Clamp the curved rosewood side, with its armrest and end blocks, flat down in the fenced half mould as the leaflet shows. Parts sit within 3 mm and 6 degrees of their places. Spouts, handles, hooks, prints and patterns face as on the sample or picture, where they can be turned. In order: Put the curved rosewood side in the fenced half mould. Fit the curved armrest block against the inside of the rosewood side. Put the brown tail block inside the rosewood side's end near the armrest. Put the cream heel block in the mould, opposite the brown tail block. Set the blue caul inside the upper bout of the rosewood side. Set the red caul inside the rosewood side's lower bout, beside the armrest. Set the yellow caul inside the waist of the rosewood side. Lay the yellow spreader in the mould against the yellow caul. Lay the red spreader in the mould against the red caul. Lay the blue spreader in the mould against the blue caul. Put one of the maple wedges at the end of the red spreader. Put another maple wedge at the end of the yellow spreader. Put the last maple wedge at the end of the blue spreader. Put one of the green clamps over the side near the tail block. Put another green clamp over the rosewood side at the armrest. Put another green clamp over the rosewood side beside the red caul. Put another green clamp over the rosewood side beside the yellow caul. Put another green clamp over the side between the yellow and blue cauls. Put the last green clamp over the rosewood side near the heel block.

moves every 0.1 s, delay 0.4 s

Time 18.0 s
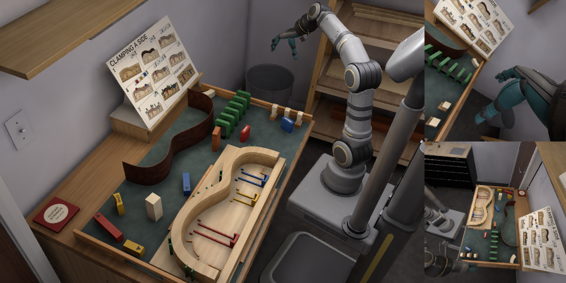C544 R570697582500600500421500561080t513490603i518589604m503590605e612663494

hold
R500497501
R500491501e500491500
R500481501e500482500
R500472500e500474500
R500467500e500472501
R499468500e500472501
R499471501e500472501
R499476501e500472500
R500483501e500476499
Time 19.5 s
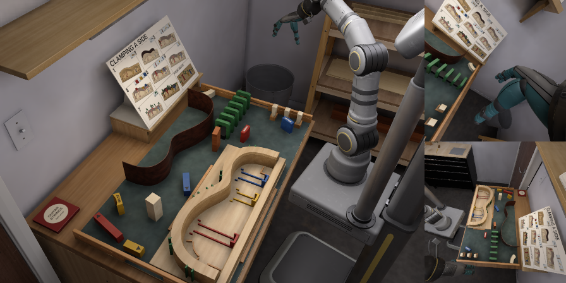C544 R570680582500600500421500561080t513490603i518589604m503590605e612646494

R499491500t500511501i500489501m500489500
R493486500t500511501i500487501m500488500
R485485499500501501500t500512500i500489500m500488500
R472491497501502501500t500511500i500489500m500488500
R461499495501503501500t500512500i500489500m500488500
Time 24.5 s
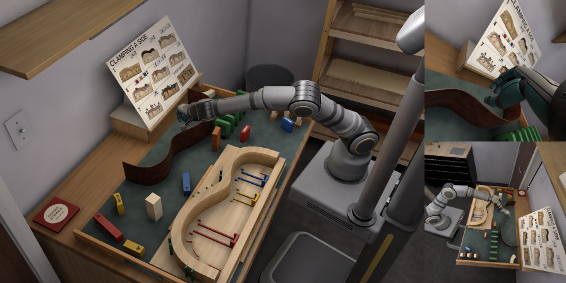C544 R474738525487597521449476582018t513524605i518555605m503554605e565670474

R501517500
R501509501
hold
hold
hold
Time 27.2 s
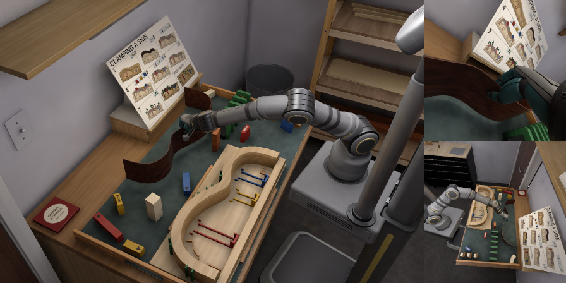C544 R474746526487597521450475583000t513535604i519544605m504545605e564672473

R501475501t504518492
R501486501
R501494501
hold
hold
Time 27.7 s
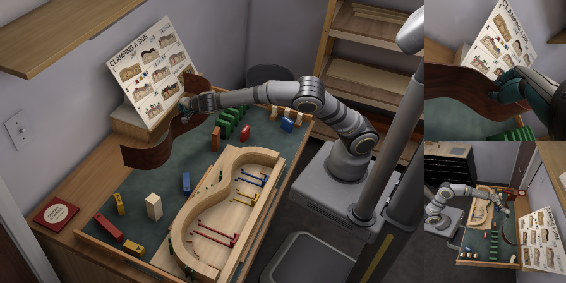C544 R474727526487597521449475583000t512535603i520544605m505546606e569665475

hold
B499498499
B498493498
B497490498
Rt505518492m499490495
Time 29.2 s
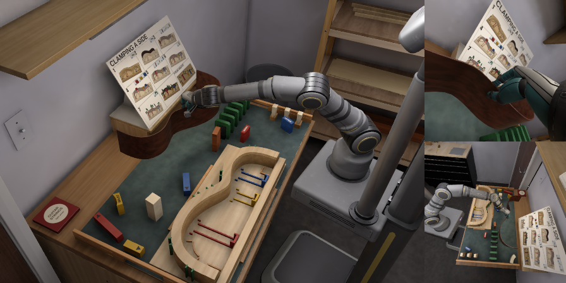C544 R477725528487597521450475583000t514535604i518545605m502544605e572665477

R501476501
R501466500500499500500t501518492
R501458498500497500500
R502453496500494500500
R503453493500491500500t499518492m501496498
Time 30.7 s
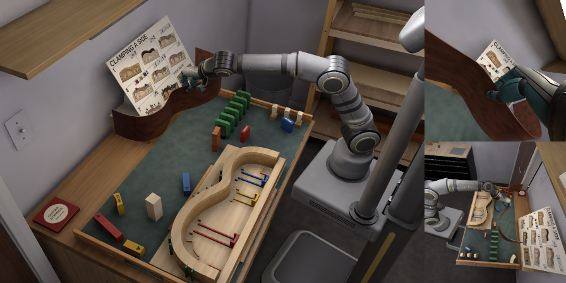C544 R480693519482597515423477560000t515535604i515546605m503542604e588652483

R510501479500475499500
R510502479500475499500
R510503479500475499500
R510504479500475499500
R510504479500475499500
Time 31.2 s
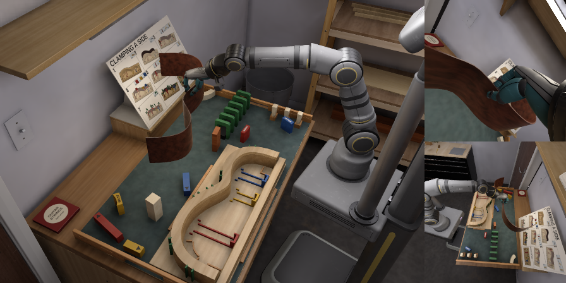C544 R483691509479597508407478529000t513535604i517545605m503544605e595649486

R511504479500475499500t498518492i499486493m501493496
R511504479500475500500
R512504479500474500500
R512504479501474500500i494489495
R512504479501475499500t501519491i494492496m501490494
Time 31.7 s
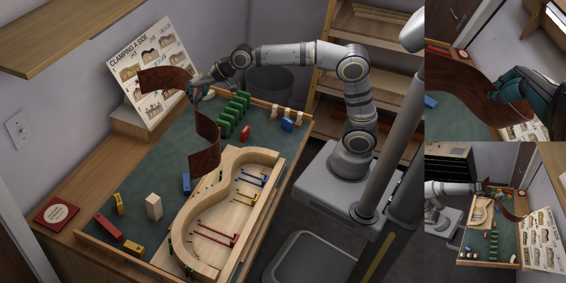C544 R487693500479598501402479495000t513535604i517545605m503544605e599648488

R512504479501475499500
R513504479500475499500t506519492m501486493
R513504479500475500500
R514504479500475500500t508518493m500487493
R514504479501475500500
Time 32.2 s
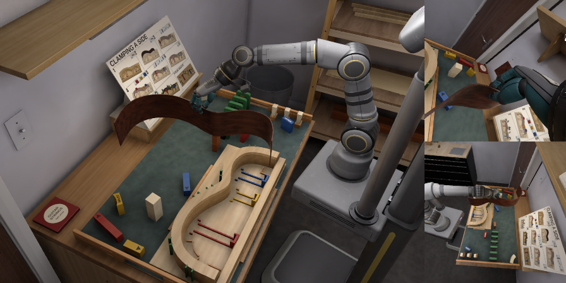C544 R492695491481598495410480461000t508535604i519540604m504548607e599648490

R515504478501475499500
R515504478501475499500t508518492i498491496m497489494
R515504478501475500500
R515504479501475500500t509518492m497488493
R516504479501475500500
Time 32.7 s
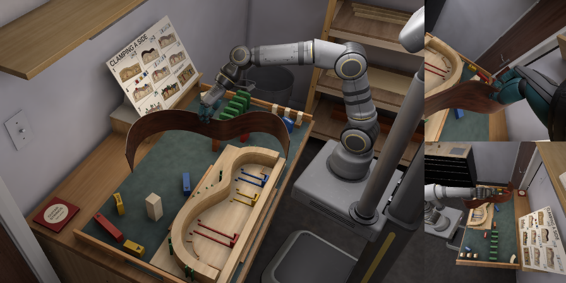C544 R497697481484598490430481432000t509535604i518542604m508546606e597649492

R517504478500475500500t511519491
R517504478500475500500
R517504478500475500500
R517505478501475500500
R518504478501475500500
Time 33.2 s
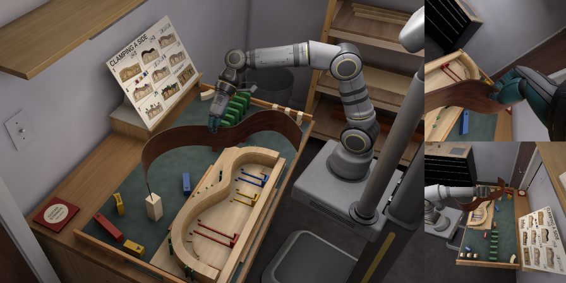C544 R503699472488598486458483411000t509534604i515542604m507545605e594650493

R518504478501475500500t511520491m497489493
R519504478500475500500
R519506478500475500500
R519508478500475500500t512521491i501491496m497488493
R519511478501475501500
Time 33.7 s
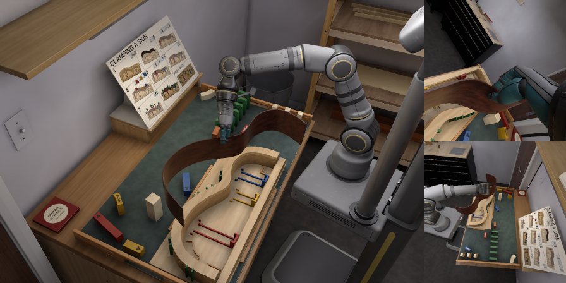C544 R510702462494599484492484402000t509534604i515542604m507545605e590652493

R519516479501476501500
R519520480500478501500m500491495
R517527483500481500500i500489495m501494497
R514532486500483500500t504520491i500487494m500497499
R510537490500488500500t499517492i499485493
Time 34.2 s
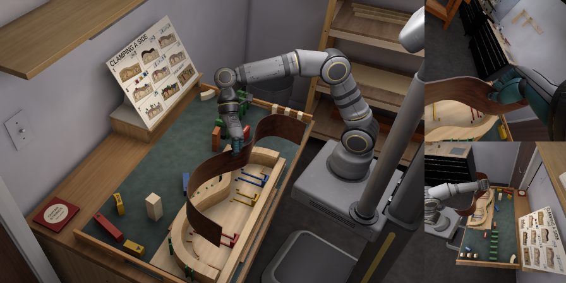C544 R518705453499599484527485405000t512534604i517543605m503544604e586655492

R507539493500491500500t494515493i497485493
R504537497t490516493i495488494
R503532500t490518492i494490495m501500500
R502523501
R501515501i496489495m501493496
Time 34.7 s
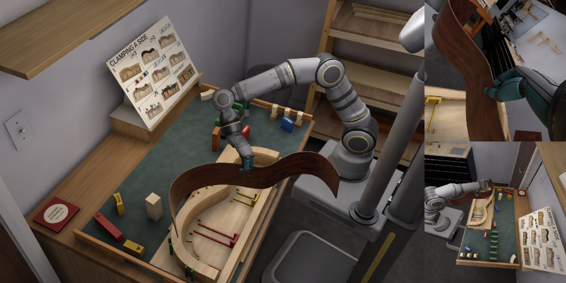C544 R524718446502599484550485415000t526536604i523544605m503538602e581658492

Rt497517493m500490494
R500503501
hold
Rt496517492i498487494
hold
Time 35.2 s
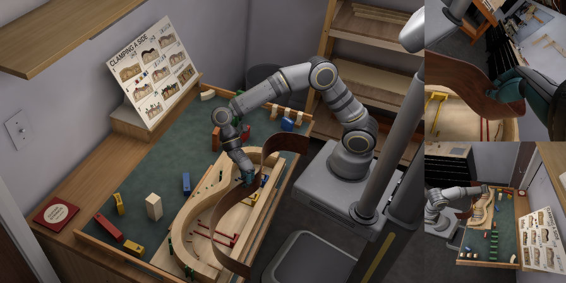C544 R525729445503599484552485416000t518536604i519545605m503544605e578660493

Rt495517492i497488495m503492495
hold
hold
Rt494517492m499493495
hold
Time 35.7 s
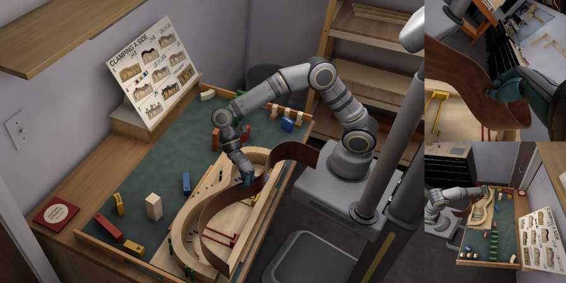C544 R525730445503599484552485416000t518535604i521545605m502542604e578660493

hold
hold
hold
hold
Rt495517493m499491495
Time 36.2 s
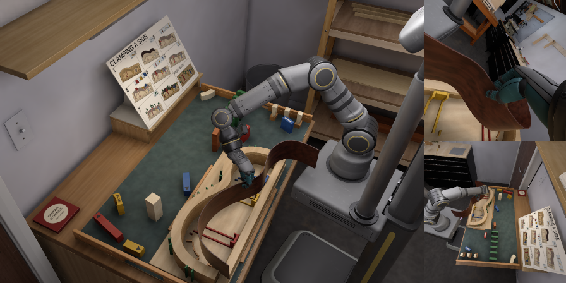C544 R525730445503599485552485416000t516535604i517545605m505543604e578660493

hold
hold
R500500501500499501500t495517492m503490494
R500500501499498502500
R501501500499496504500
R501501500499494506500t494517492
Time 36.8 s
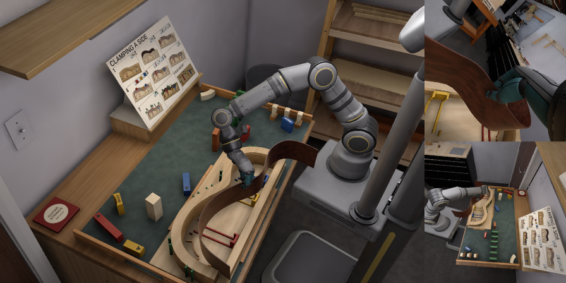C544 R525730445503599485552485416000t515535604i517545605m501542603e578660493

R500502501499491508500
R499502501498489509500
R498502501498488509500
R498502502498489509500t493517492m503490493
R495502503498491507500
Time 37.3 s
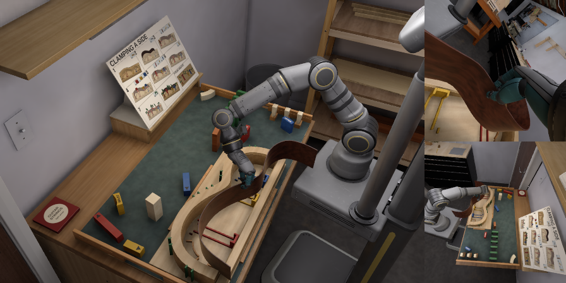C544 R525730445498599484558488420000t515534604i517544605m502541603e578660493

R491502505499494505500
R482502509499496503500
R475502513
R472501515
R472501516
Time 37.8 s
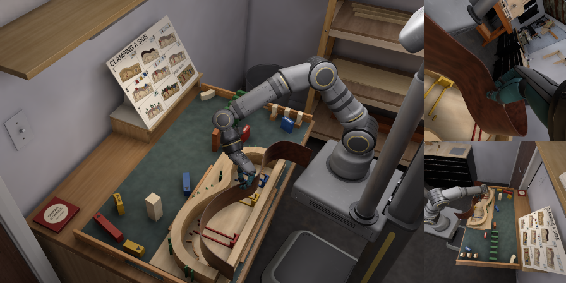C544 R523731446490598481570493429000t514534604i517545605m503541603e577661493

R475500514
R479499512
R485498508
R490498507
R494499504
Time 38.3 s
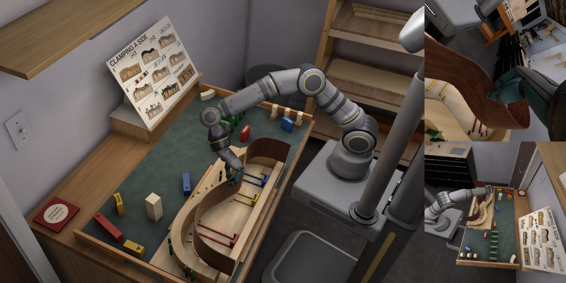C544 R512732451489597480572494431000t513534604i517544605m503542603e570668494

R497499503
hold
hold
hold
hold
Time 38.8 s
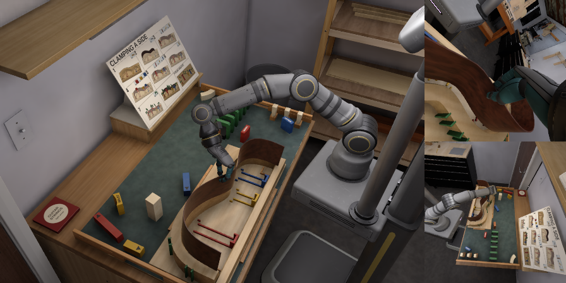C544 R508732454489597480572494430000t513534604i517544605m503541603e567672494

hold
R502498501502499501500
R505498500506497503500
R506497500508496504500
hold
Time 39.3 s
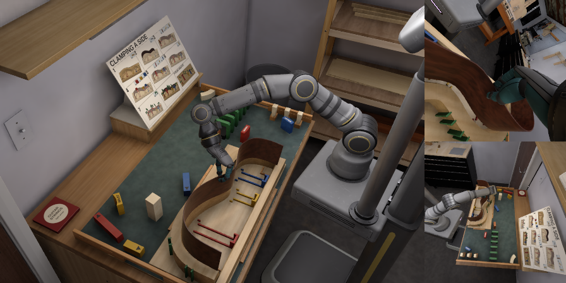C544 R507732454489597480572494430000t513534604i517544605m503541603e567672494

hold
R501498501
hold
hold
hold
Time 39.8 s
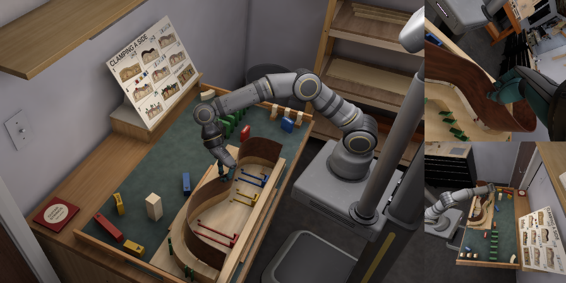C544 R509732454486598487574502433000t513534604i517544605m503541603e569669492

R500499501
R501501502500500501500
R501503502501500502500
R501504501501500503500
R501504500
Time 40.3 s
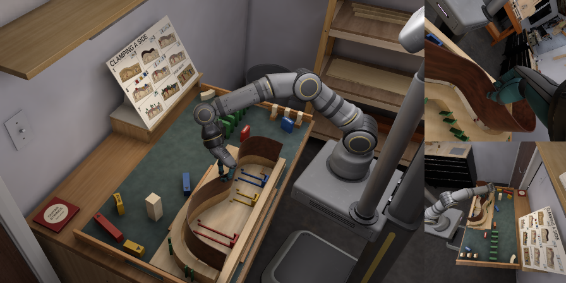C544 R509731454486598487574502433000t513534604i517544605m503541602e569669492

R501504500501500502500
R502505502
R501505502500500500500
R500506501
R498505500499500499500
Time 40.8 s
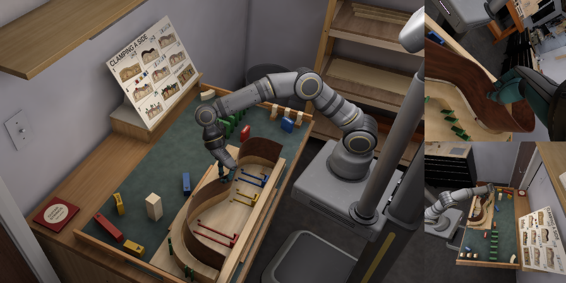C544 R509733454483598488574505433000t513534604i517544605m503541603e569669492

R499505501499500498500
R499505503499500498500
R499506503498500497500
R498506503498500497500
R497505502498500496500
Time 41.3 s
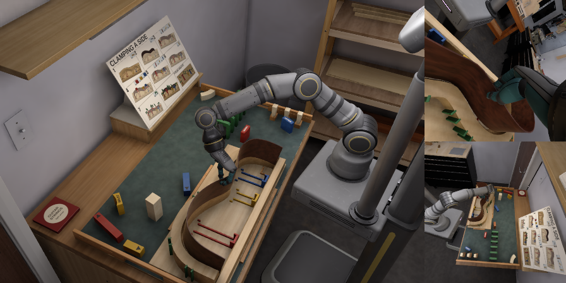C544 R508736454484598488574504433000t513534604i517544605m503541602e568670492

R496505502498500496500
R497505502498500496500
R498503502498500497500
hold
hold
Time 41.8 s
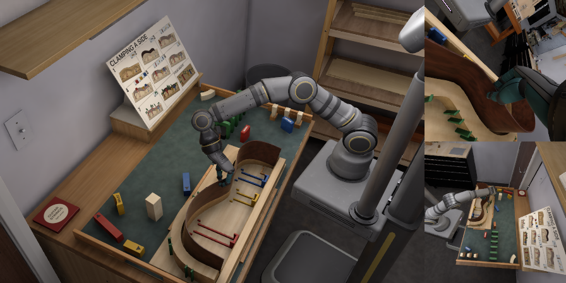C544 R507739454489598486574499433000t513534604i517544605m503541602e565674492

hold
R500500501
R500502502500500499500
R499504503499500497500
R499505503499500496500
R498505502
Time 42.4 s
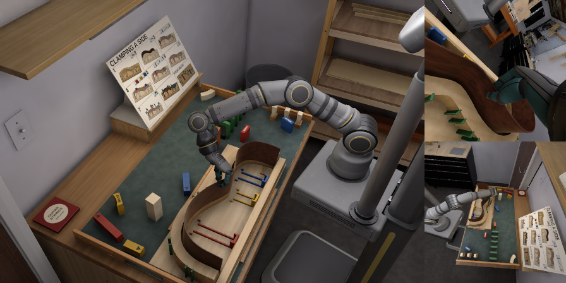C544 R507740455491598484574496433000t513534604i517544605m503541602e564676492

R498505500499500498500
R498505499499500498500
R499505501
R500505503
R501504503499500499500
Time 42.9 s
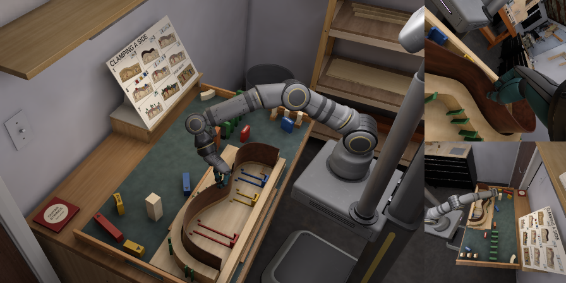C544 R506742455495598483574492433000t513534604i517544605m503541602e562680492

R500504502
R499504500
R499504499499500499500
R499504500
R500505501499500498500
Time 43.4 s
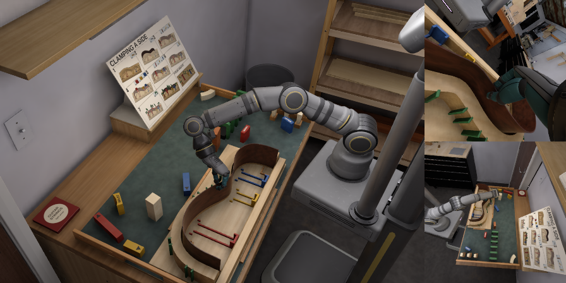C544 R506744455497598482574490433000t513534604i517544605m503541602e561682492

R500506502
R500506502499500498500
R500504502
R500502502
hold
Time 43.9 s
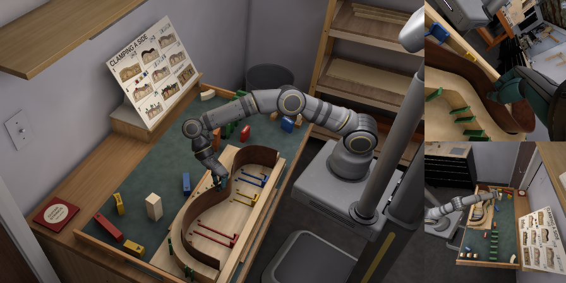C544 R505747455499598482573488433000t513534604i517544605m503541602e559685492

hold
R501500501
Rt495514494i500492496m502492495
Rt498505498i500497499m501497498
Rt500499500i500501500m500501500
Rt500499500i500501500m500501500
Rt500498500i500502500m500502500
Rt500498500i500502500m500502500
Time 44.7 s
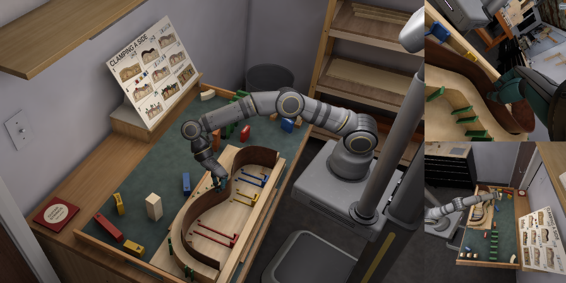C544 R505747455500598481573487433000t513533604i517544605m502541602e559686492

Rt500495500i500506500m500506501
Rt499494500i500507500m500508502
Rm501508502
Ri501503500
Rt500499500m501503501
hold
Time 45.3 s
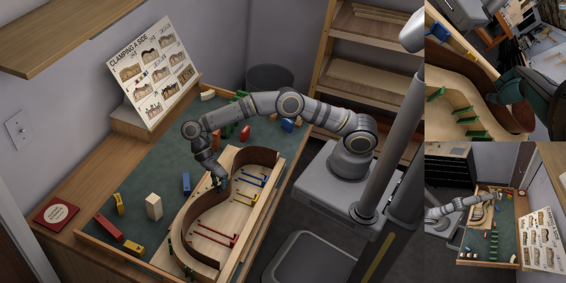C544 R505748455500598481573487433006t513529605i517549605m502546603e559686492

R501498501
R501496501
R501492501
R500485501
R500479501
R501474500
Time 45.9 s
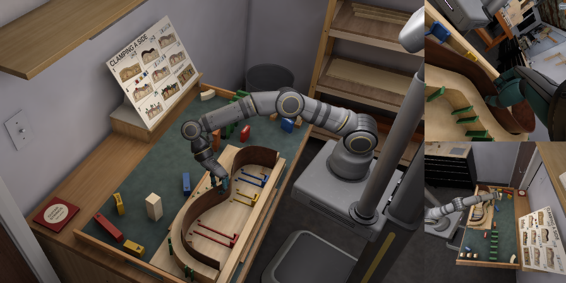C544 R505747455500598481573487433016t513525605i518554605m503553605e559686492

R501473500
R501477501
R501484501
R501491501
hold
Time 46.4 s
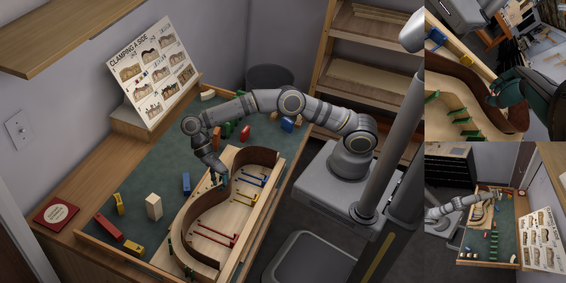C544 R505741455500598481573487433016t513525605i518554605m503553605e560683491

hold
R500499501
hold
hold
hold
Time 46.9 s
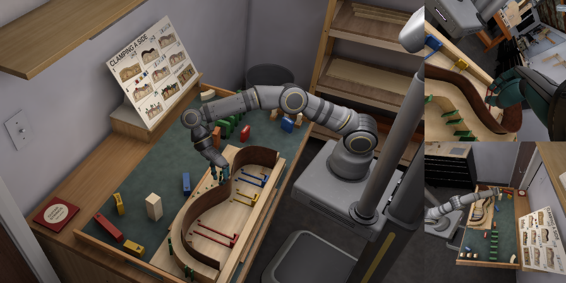C544 R505735455500598481573487433016t513525605i518554605m503553605e560682491

B501497502
B503487507
B506473514
B509459521
B511449527
B513441531
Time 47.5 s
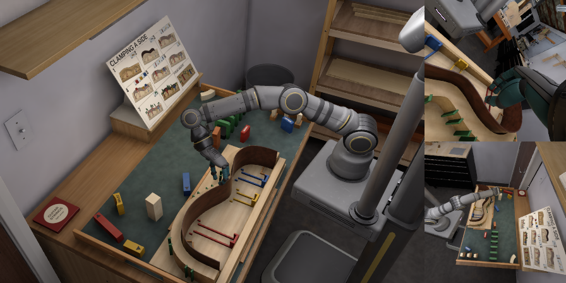C544 R505736455500598481574487434016t513525605i518554605m503553605e561682492

B515438533
B515438533
B513443530
B511451526
B508463520
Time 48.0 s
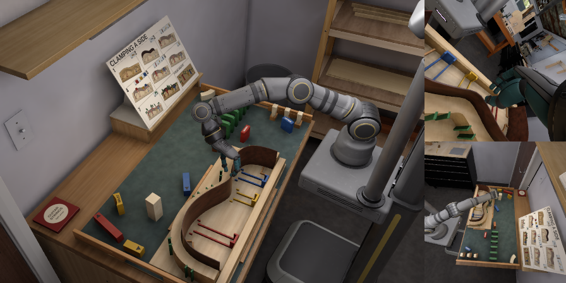C544 R517735467502598481579487440016t513525605i518554605m503553605e570682510

B505476513
hold
hold
hold
hold
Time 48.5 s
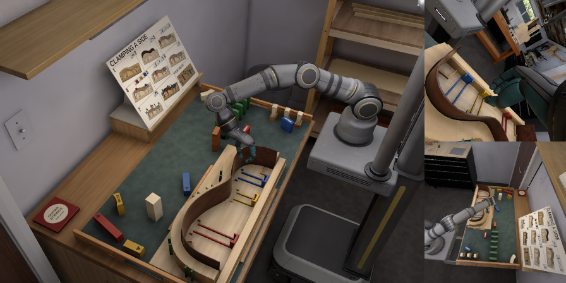C544 R529735481503598481584487448016t513525605i518554605m503553605e577682526

hold
R501495502t500497500i500503500m500504500
R500490501t500491500i500509500m500509500
R499483504500503500500t500491500i500509500m500509500
R497479508500506500500
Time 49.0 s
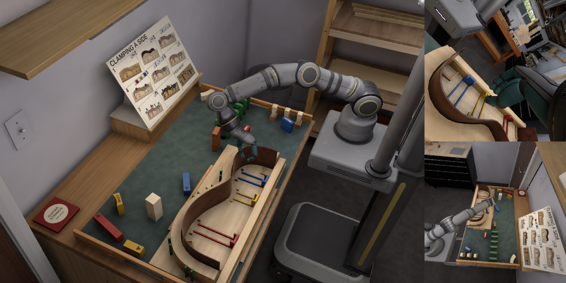C544 R529735481504598481585487448016t513525605i518554605m503553605e577682526

R494481515500511500500m500503500
R491486521501515500500
R488495526501519500500
R487501530501522500500
R486505532501524500500
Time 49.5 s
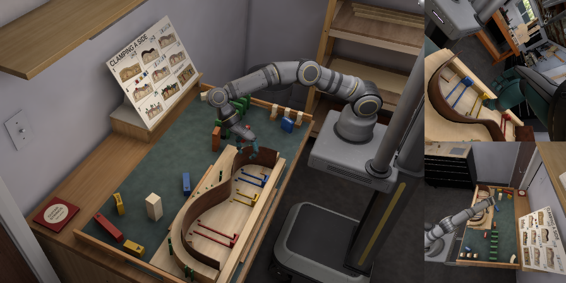C544 R528730482503598481582487445033t513516605i518563605m503562605e578680528

R486506534501525500500
R486507534501525500500
R487507534501526500500
R487507533501525500500
R488507533502525499500
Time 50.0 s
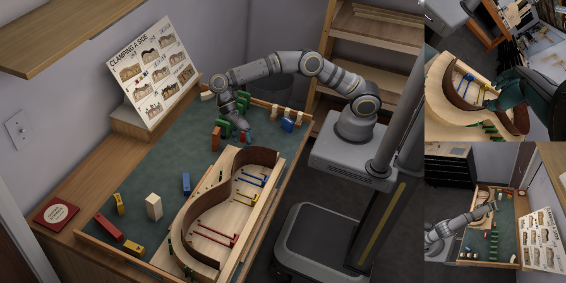C544 R523729493498598483563488424034t513516605i518563605m503563605e581675536

R487507533502525499500
R488507532501525499500
R488507533501526500500
R488506533501526500500
R489506532501526499500
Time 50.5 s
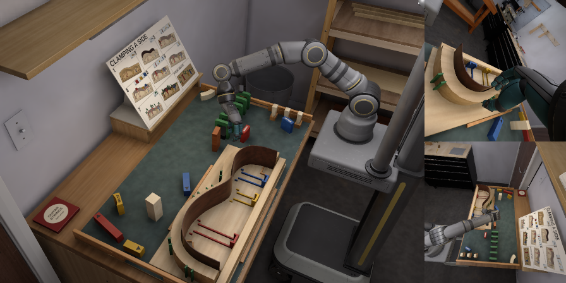C544 R517732506493599486532489406034t513516605i518563605m503563605e586671543

R489506532501525499500
R489507532501525499500
R489507532501525499500
R490507533501525499500
R490507532501525499500
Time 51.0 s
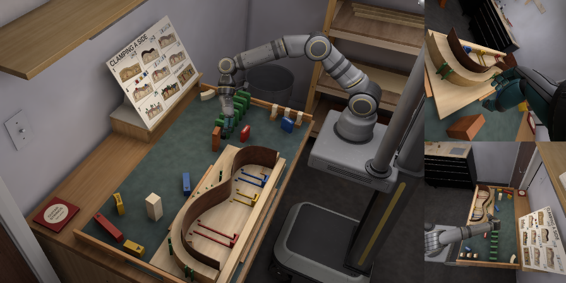C544 R512735519490599491496491401034t513516605i518563605m503563605e590668548

R490507532501525499500
R491507532500525499500
R491507532500525499500
R492507532500526499500
R492507532500526499500
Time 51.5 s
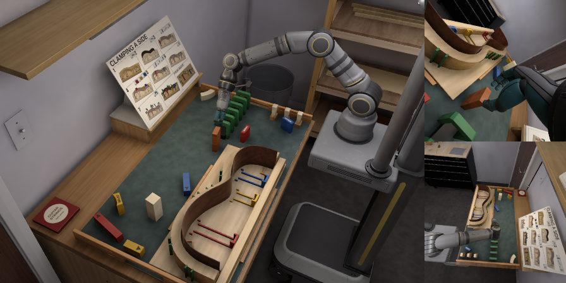C544 R508739533489599496461492408034t513516605i518563605m503563605e593666550

R492507532500526499500
R492507532500525499500
R492507532500525499500
R493507531500525499500
R493507532500525499500
